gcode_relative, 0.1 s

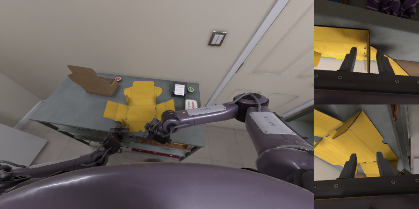R 382 47 106, 51 30 -81, -80 52 -30, 40. L 419 223 39, 77 1 -64, -1 100 0, 40. Base. Head -1 55. Camera 127 1 709, 57 -1 -82, -1 -100 0

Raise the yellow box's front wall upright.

T2 G91 G1 X0.0 Y0.0 Z0.0 A-0.2 B0.2 C0.0 S0.0
